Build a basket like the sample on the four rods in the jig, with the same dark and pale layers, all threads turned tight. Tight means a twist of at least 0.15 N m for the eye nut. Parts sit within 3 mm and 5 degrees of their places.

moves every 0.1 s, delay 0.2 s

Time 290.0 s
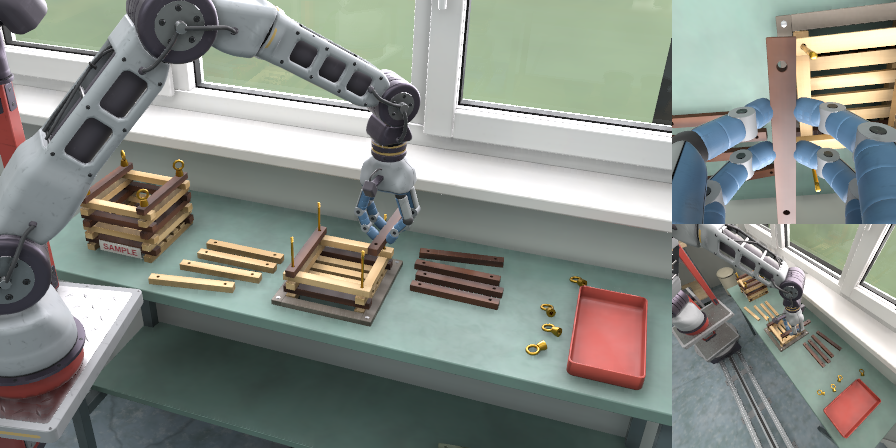C531 R522674538501600500407501538012t519486646i518514646m482514645r482486645e444569506

hold
hold
R493501502
R486502504
R486502504
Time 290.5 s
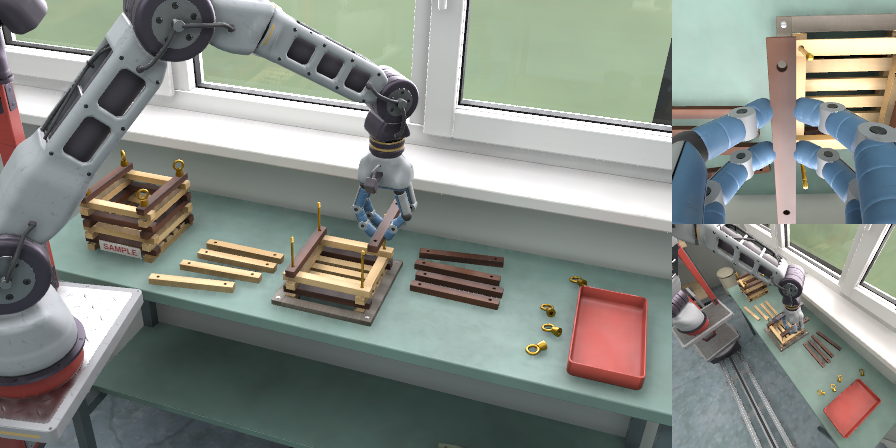C531 R521673539500600500406500534012t519486646i518514646m482514645r482486645e443568506

R491503502
R495504501
R498506500500501500500
R500508500
R501508500
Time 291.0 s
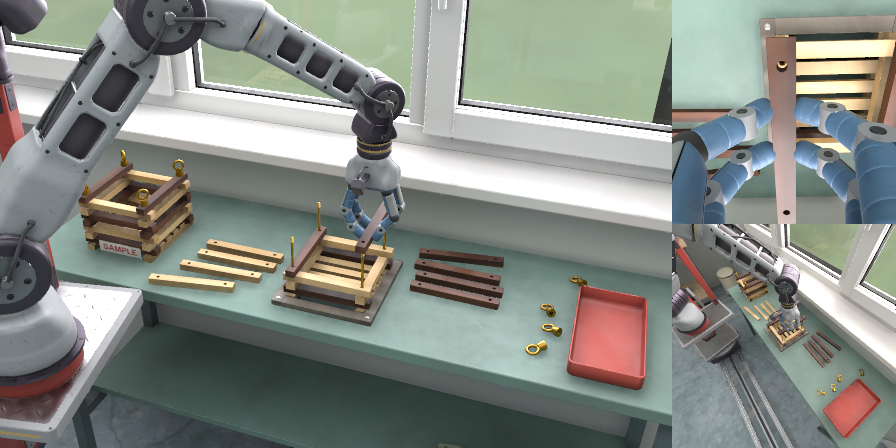C531 R516675540500600500406500534012t519486646i518514646m482514645r482486645e440566506

R500505500
R500502500
hold
hold
R500511500
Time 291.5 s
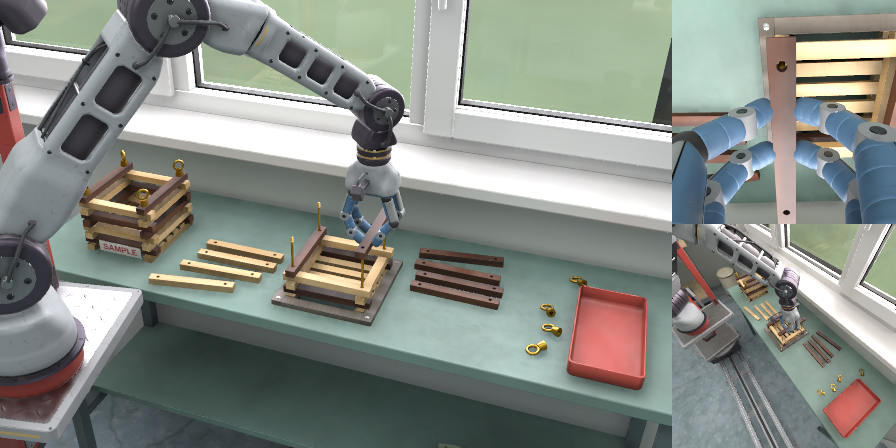C531 R516677540500600500406500535012t519486646i518514646m482514645r482486645e441567507

R500524500
R500537500
R500539500
R500533500
R500521500
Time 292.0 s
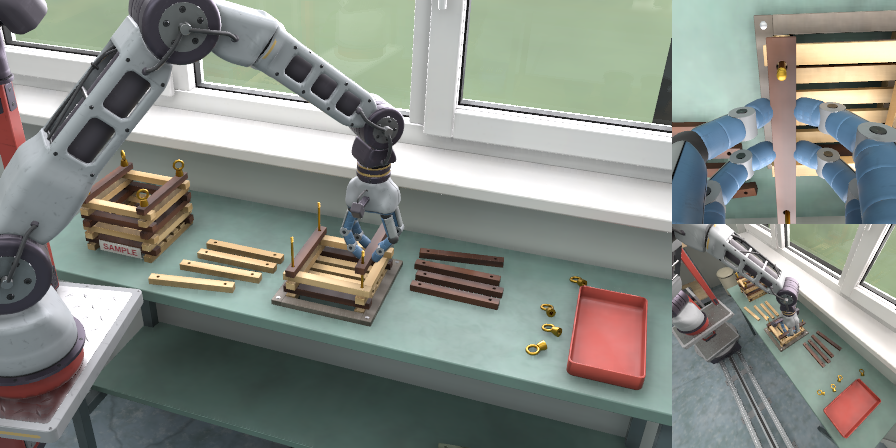C531 R516688540500600500406500535012t519486646i518514646m482514645r482486645e444570508

R500510500
hold
hold
R500501500t500514494i500479491m500481492r500518492
Rt500505498i500493498m500493498r500507498
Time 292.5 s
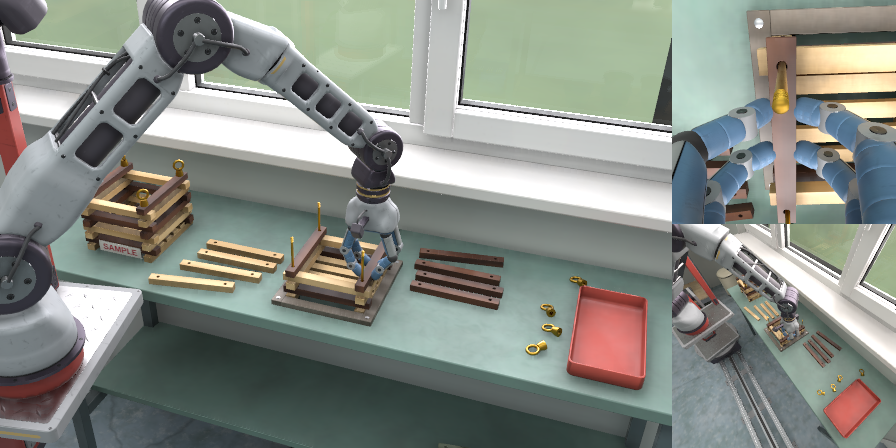C531 R516695540500600500406500535012t519486646i518514645m482514645r482486645e448574510

Rt500499500i500500501m500501500r500499500
Ri500501500
Rt500499500
Ri500500499m500501500r500499500
Rt500497500i500502499m500502500r500498500
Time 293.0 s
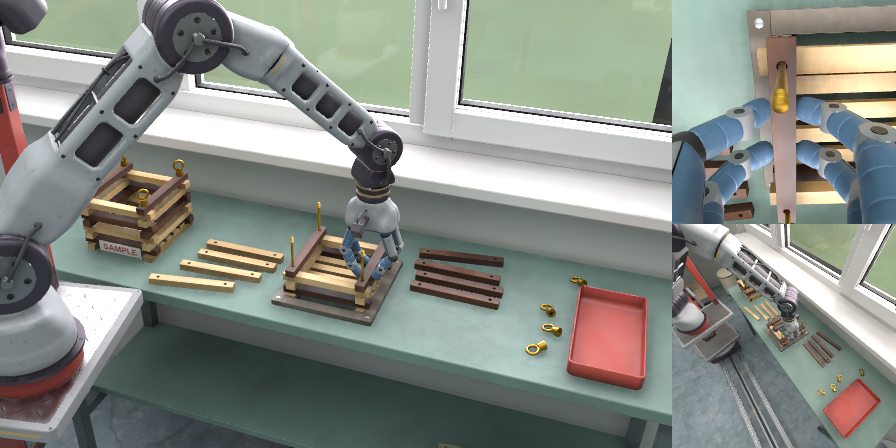C531 R516695540500600500406500535016t519484646i518516646m482516646r482484645e448574510

Rm500503500r500497500
Ri500502500m500502500r500498500
Rt500499500i500502500
R500498500t500499501i500502501m500501501r500499501
R500489500t500498501i500502501m500502501r500498501
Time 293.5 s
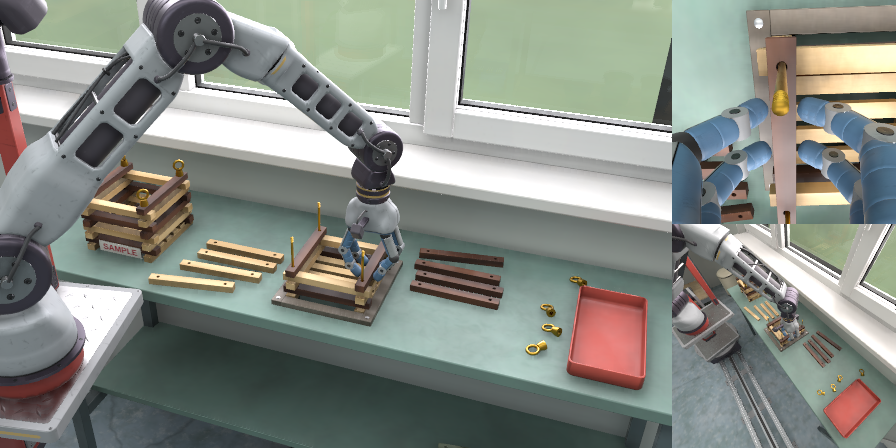C531 R516696540500600500406500535021t519481646i518518646m482519646r482482645e448574510

R502479500500502500500i500502501
R510470500500514500500t500499500
R520470500500527500500r500499500
R529481500500537500500
R534496500500543500500
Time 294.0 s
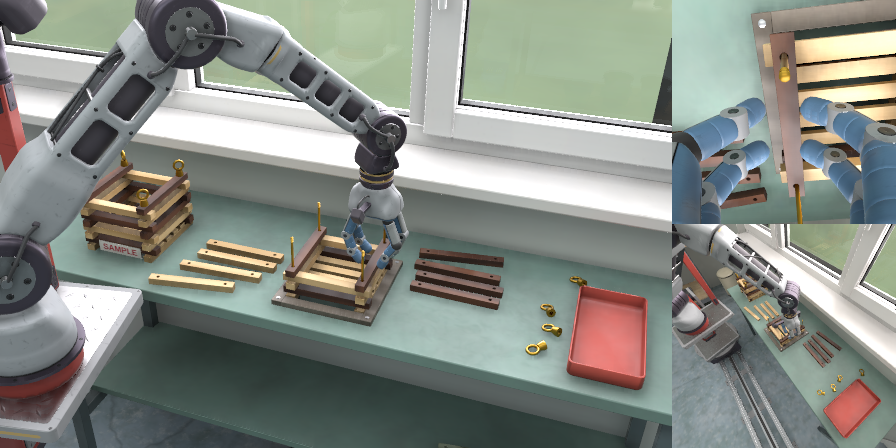C531 R518687540500600500411500546025t519479647i518520647m482520646r482480646e446572509

R536508500500546501500
R535511500500546500500
R535513499500546500500
R535512499500546500500
R535515500500546500500
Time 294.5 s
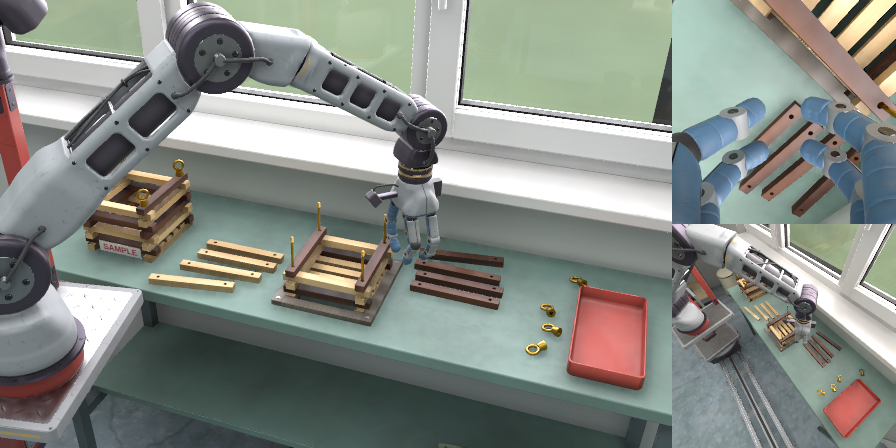C531 R535686540500600500467500595025t519479647i518520647m482520646r482479646e455581509

R533518501500543500500
R524522500500531500500
R513523499500517499500
R504515500
hold
